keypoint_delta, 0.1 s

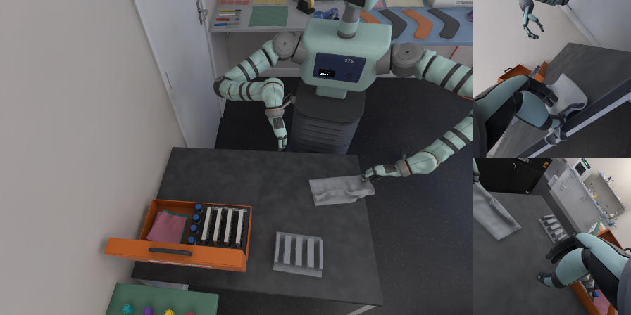R 101 815 656, 0 100 0, 14 0 -99, 26, tips 13 20 104, 18 58 105, 4 60 105. L 449 966 568, -39 92 -1, 92 39 3, 25, tips 13 -21 104, 17 -59 105, 3 -59 105. Base. Camera 1010, -6 80 59, 100 8 0

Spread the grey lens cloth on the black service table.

R514517474501499493498499505t500507499i500495499m500497499 L506494500509502500500501495t499501500i500500500m500499500
